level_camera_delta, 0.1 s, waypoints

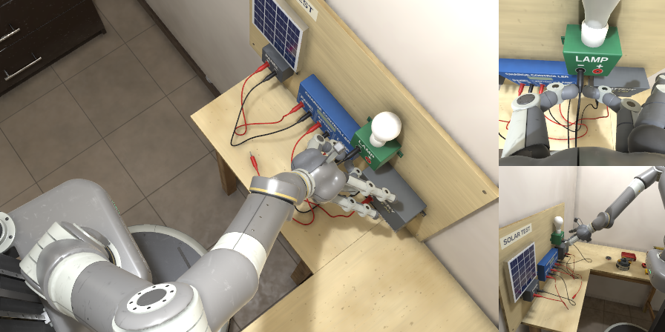R 210 1123 369, 62 63 47, 60 0 -80, 5, tips 0 -18 158, 30 125 157, 0 11 160, -30 125 156. Base. Camera 1388, 0 95 30, 100 0 0

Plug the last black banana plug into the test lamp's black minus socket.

R500500500500500500495t500503499i500500500m500496498r500499500 B500500500
